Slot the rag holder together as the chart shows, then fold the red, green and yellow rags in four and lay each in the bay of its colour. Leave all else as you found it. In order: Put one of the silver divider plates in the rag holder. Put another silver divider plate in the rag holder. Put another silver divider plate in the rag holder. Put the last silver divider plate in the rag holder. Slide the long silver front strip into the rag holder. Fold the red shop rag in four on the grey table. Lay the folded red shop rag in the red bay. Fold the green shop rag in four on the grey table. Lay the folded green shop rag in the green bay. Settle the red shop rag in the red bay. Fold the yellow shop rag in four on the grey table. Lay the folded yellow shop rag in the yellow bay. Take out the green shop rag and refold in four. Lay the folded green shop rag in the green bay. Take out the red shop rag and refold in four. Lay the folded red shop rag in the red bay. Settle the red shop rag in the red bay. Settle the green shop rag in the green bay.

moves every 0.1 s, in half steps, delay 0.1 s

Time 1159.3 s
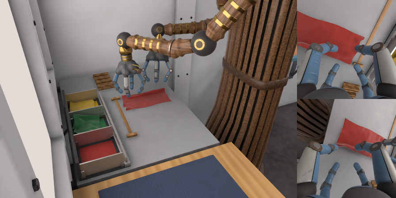C533 R511678585494592460400495505080t500450679i549500679m500550679r451500679e618604633 L475678553506600496495496400079t500550679i550500679m500451678r450500678e563597506

R491490497506478523500 L526492468524474493500
R491490497507478522500 L526490468522474493500
R491490497507480522500 L526490468522474493500
R491490497506478520500 L525492469522472493500
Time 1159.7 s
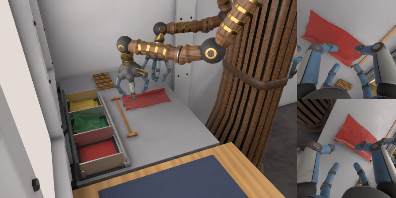C533 R508676584485592463403479487080t500450679i550500679m500550679r451500679e619602636 L480676547510598515515513402079t500550679i550500679m500451678r450500678e573603501

R491492494502476518500 L525494473522472493500
R490494492499474513500 L524494481521472495500
R489496491497472509500 L523496487518470498500
R487496487493468505500 L522498493515468497500
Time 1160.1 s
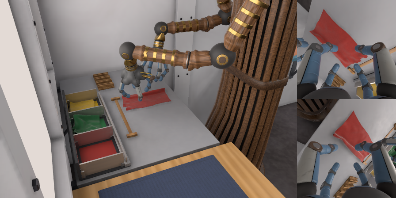C533 R505674583482590461410469469080t500450679i550500679m500550679r451500679e617602640 L485675542508594533537527411079t500550679i550500679m500451678r450500678e583607498

R488498486493468500500 L522500497515466497500
R487500485492468498500 L519500499514466500500
R487500485492466498500 L520500501513468501500
R487498485492466498500 L521500503513468501500
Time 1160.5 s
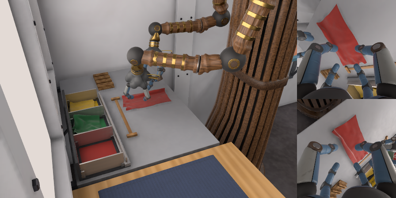C533 R502674580492587452421465449080t500450679i550500679m500550679r451500679e607606639 L489675542499590543558536427079t500550679i550500679m500451678r450500678e594610497

R487498485492466498500 L521500503514466500500
R487500485491466497500 L521500503513466498500
R486500483492466496500 L521500503513468498500
R486500483493466497500 L521500503513468501500
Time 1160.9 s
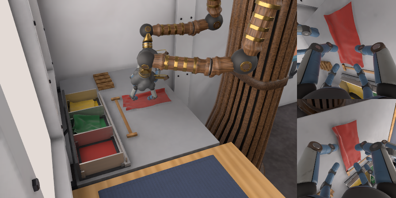C533 R500674577508584446436462433080t500450679i550500679m500550679r451500679e595610633 L492675543488586550575541448079t500550679i550500679m500451678r450500678e606613497

R486500483492466498500 L521500503513466501500
R487500485492466498500 L521500503513466501500
R486498483493466497500 L521500503513466501500
R486500483493466497500 L521500503514466500500
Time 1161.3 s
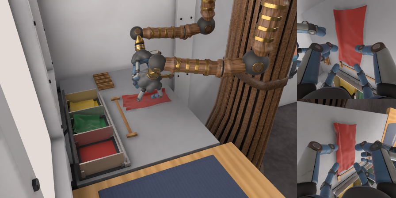C533 R497674573523580444455458421080t500450679i550500679m500550679r451500679e582613623 L496675544474581553585545472079t500550679i550500679m500451678r450500678e619614498

R488502479493466497500 L519504506513468501500
R494510473493472497500 L513514515511474502500
R501518466496478498500 L507520524508480502500
R506522469 L500522524506488501500
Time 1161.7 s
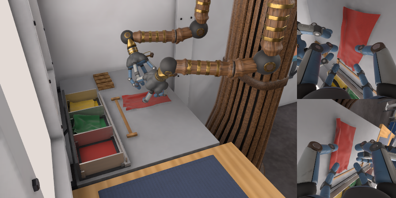C533 R495676568538575446472454416080t500450679i550500679m500550679r451500679e571613612 L498677547463576553589546496079t500550679i550500679m500451678r450500678e628613499

R507518478 L498518518
R506510491501500502500 L500508510
hold
L503498501
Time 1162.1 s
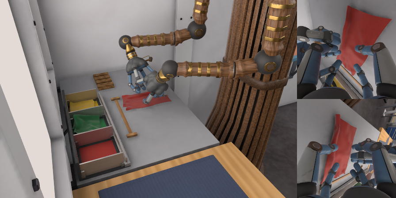C533 R496680564540575448475454415080t500450679i550500679m500550679r451500679e571613612 L498680550461575553589547500079t500550679i550500679m500451678r450500678e628613499

hold
R500496500 L503498498
R492492506 L508498487
R484486509501502502500t500504500i497500500m500497500r503500500 L518496473
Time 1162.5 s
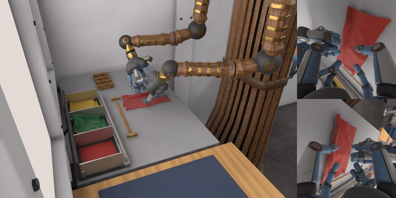C533 R495679565539576448475454415080t500450679i550500679m500550679r451500679e570613611 L498680549461575553588547499079t500550679i550500679m500451678r450500678e629613499

R477484506506508505500t500509500i491500500m500491500r509500500 L531492453
R474484501511516512500t500502500i499500500m500498500r501500500 L543490435
R477490494515522519500t500505498i492500498m500492498r508500498 L549490426
R480494489516524520500t500503500i498500500m500497500r503500500 L546490430
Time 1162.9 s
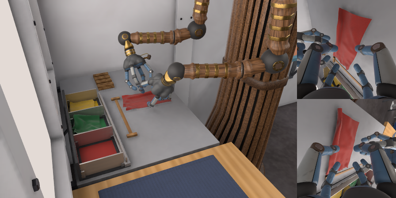C533 R488676565527582450470458414069t500456679i545500678m500544679r455500679e573613614 L506678537460575553588547500079t500550679i550500679m500451678r450500678e638612499

R483496485516524520500i496500500m500496500r504500500 L533492449
R483496485516526520500t500503501i497500501m500497501r503500501 L517496469
R481498486516526520500t500503500i496500500m500496500r504500500 L507498485499500498500
R481498486516526520500t500504498i495500498m500495498r505500498e525496536
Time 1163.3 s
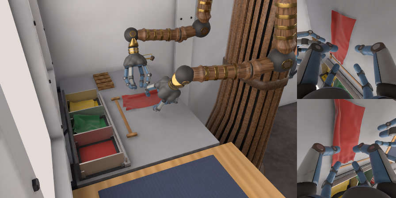C533 R483676563506591458460464416059t500461679i540500679m500540679r460500679e579613621 L511677529461575553588547499079t500550679i550500679m500451678r450500678e642611500

R481496486515526521500t500510496i487500495m500486495r514500495
R483496485516524523500t500502499i498500499m500497499r503500499
R483498485517526522500t500504499i493500498m500493498r507500498
R483498485516526520500t500495503i506500503m500507503r493500503
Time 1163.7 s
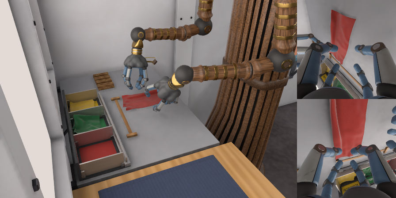C533 R478676560484594471449467420046t500466677i533500676m500532676r468500676e583612626 L511677529461576553589546499079t500550679i550500679m500451678r450500678e642611500

R483496485516524520500
R483498485516524520500
R480498485516526520500
R480498485517526522500
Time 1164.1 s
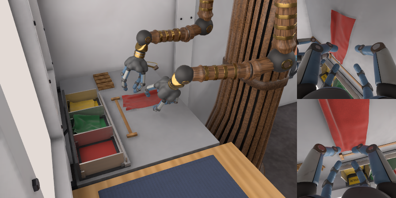C533 R473676557466593487439468427055t500463679i537500678m500537678r463500678e583612625 L511677529461576553589546499079t500550679i550500679m500451678r450500678e642611500

R482500484519524521500
R476504480516524520500
R468516471513520515500
R465528463510512510500
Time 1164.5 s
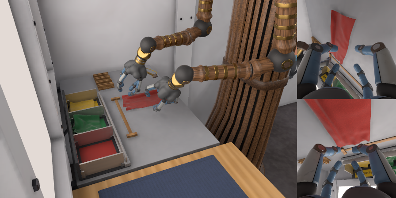C533 R466677553453588505432467435055t500462679i538500678m500538679r462500679e579613617 L511677529461576552589546499079t500550679i550500679m500451678r450500678e642611500

R473526468506506505500
R484518480
R494508492
hold
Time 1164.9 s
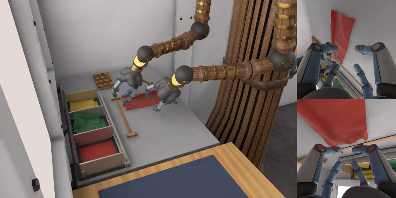C533 R461682548451587508431467436055t500462679i538500678m500538679r462500679e575614610 L511677529461576553589546499079t500550679i550500679m500451678r450500678e642611500

hold
hold
R500512500t500499500i501500500m500501500r499500500
R500526500498500501500
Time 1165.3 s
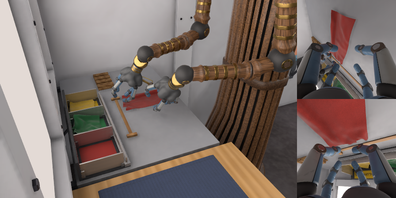C533 R462683548451587508431467435056t500462679i538500678m500538679r462500679e575614610 L511677529461576553589546499079t500550679i550500679m500451678r450500678e642611500

R500528500
R503524501
R502516499
R503510501
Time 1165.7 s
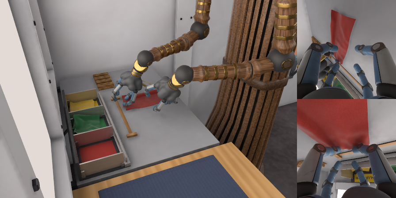C533 R461688548450586508431466436057t500462679i539500678m500538679r462500679e575614610 L511677529461576553589546499079t500550679i550500679m500451678r450500678e642611500

R501504502
Rt500497500i503500500m500503500r497500500
R498500504500496500500t500494500i504500500m500504500r496500500
R495498506500490500500i503500500m500503500r497500500
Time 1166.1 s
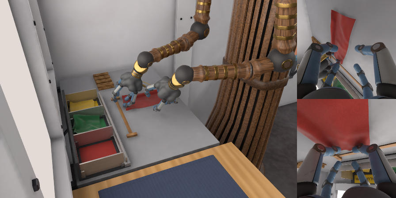C533 R461689548450587507432466435060t500461678i540500678m500540679r460500679e575613610 L511677529461576553589546499079t500550679i550500679m500451678r450500678e642611500

R493496507498488501500t500489500i508500500m500507500r493500500
R493496507498488501500t500492501i505500501m500503500r497500500
R491496508500490500500t500488500i509500500m500508500r492500500
R491496508500492500500i504500500m500504500r496500500
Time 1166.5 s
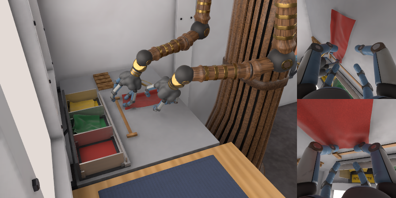C533 R459688550450587503438466429074t500452678i546500679m500546679r454500679e575614611 L511677529461576553589546499079t500550679i550500679m500451678r450500678e642611500

R491494508498492501500t500487500i508500500m500509500r491500500
R492496510498492501500t500491501i504500500m500505500r495500500
R495496506t500488500i509500500m500509500r491500500
R498498504500498500500t500488500i509500500m500509500r492500500
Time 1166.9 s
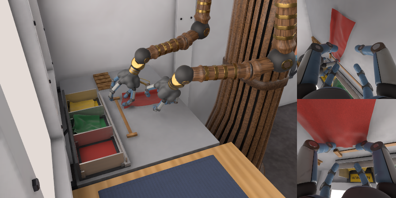C533 R457687551450587500441466427094t500441678i553500679m500554679r446500679e576613612 L511677529461576553589546499079t500550679i550500679m500451678r450500678e642611500

R499498503t500489500m500507500r493500500
R501498502
R501490502t500495501i498500500m500498500r502500500
R503480501t500506500i490500498m500490498r511500498
